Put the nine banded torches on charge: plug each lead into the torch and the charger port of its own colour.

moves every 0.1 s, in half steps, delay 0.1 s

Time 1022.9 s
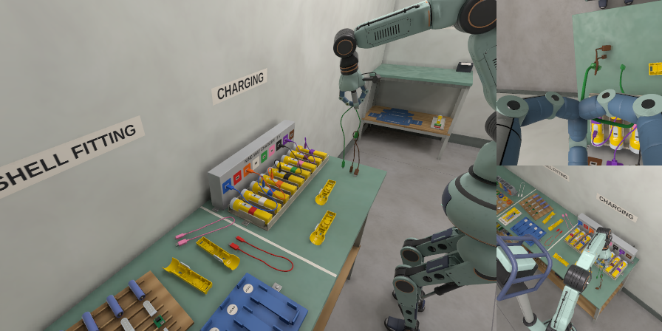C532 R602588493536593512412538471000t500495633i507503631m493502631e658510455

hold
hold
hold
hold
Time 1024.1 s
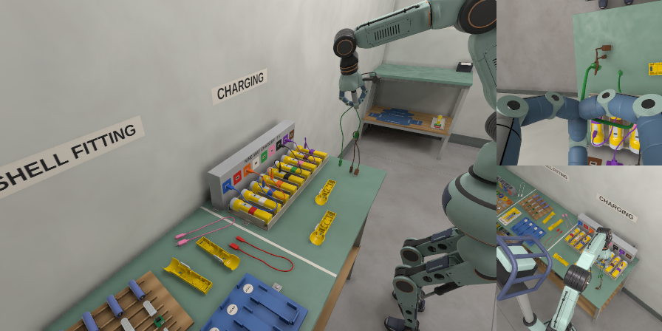C532 R602588492536593512412538471000t500495633i507503631m493502631e659510455

R494482481500502500500
R491482473
R487480463500504500500
R484478452500506500500
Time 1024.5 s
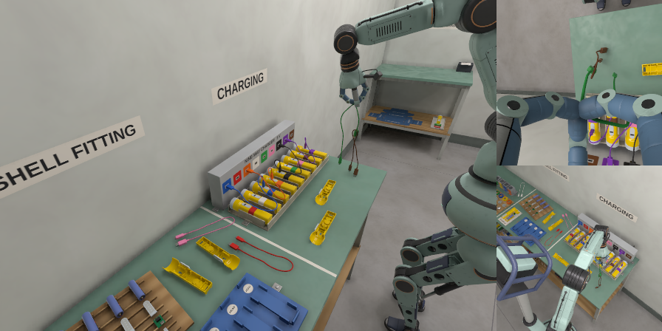C532 R600584488536593511412538472000t500495633i507503631m493502631e659510454

R482478440500508500500
R478480432500510500500
R475480421498510500500
R472480415498512500500
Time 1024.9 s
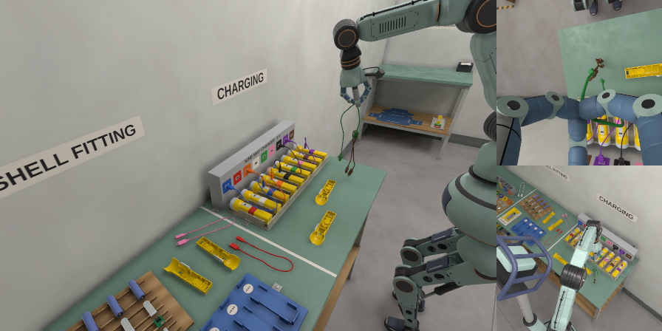C532 R595579471537593509410538479000t500495633i507503631m493502631e657510449

R474486417500512500500
R475494421500512500500
R479496430498512502500
R482498440498510502500
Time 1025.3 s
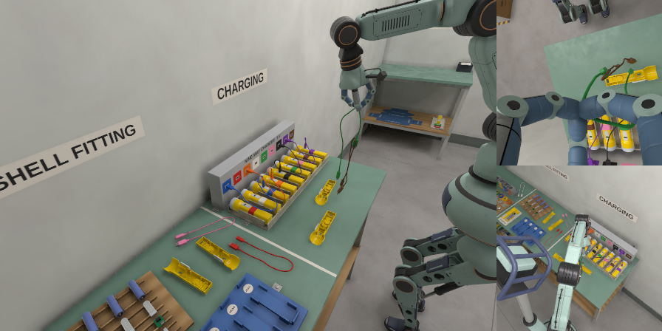C532 R590577456537593506408538486000t500495633i507503631m493502631e654511445

R485500450498508500500
R488500461498506500500
R491500471500504500500
R494500481
